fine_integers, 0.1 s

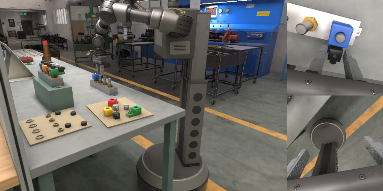R 334 -194 1163, 0 0 -100, 0 -100 0, 110. L 513 -65 936, 0 0 -100, 54 -84 0, 34. Base. Camera 394 1306 1253, -12 -94 -33, -99 13 0
33421,-19380,116296,-31390,-4,-30,11000,51325,-6473,93596,30153,8773,59,3405,0,0,0

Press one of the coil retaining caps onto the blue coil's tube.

33441,-19383,116281,-31390,-4,-30,11000,51292,-6467,93718,30161,8774,76,3405,-21,0,1
